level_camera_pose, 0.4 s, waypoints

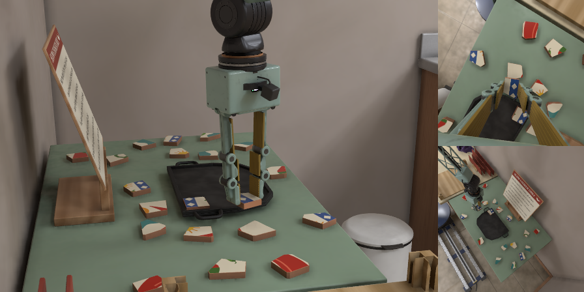R 46 460 1177, 2 100 -2, -84 0 -54, 41. Base. Camera 539, 0 30 95, 100 1 0
R511615544502600498416500446041 B500500500

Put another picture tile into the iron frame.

R491616566500600500404500472037
